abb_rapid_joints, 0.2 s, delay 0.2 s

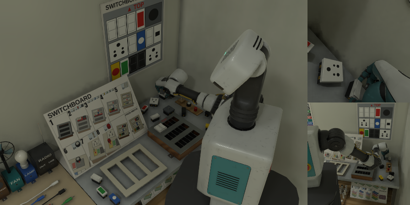R joints 15 44 66 25 -44 5, 478 -647 32, 2 -26 -96, 95 -30 10, 23, tips 15 21 124, 14 75 125, 6 44 71, -9 40 63, -21 39 57. Torso joints 368. Base. Camera -37 599 1051, 33 -71 -63, -91 -42 0
MoveAbsJ [15.2,44.4,66.3,25.2,-44.1,5.2], vmax, fine, tool0;
g_MoveTo 22.7;
Set_thumb [15.2,21.4,123.8];
Set_index [14.1,74.7,124.8];
Set_middle [6.4,43.5,71.4];
Set_ring [-9.4,40.1,63.4];
Set_little [-20.9,39.1,57.0];
Set_torso [368.2];
Set_base [0.0,0.0,0.0];

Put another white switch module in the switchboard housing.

MoveAbsJ [14.7,45.5,68.2,25.7,-45.6,6.1], vmax, fine, tool0;
g_MoveTo 7.7;
Set_thumb [17.8,54.8,112.8];
Set_index [19.6,40.3,112.9];
Set_middle [6.4,43.6,66.6];
Set_ring [-9.9,40.0,59.2];
Set_little [-20.6,39.0,54.3];
Set_base [0.0,0.1,0.0];
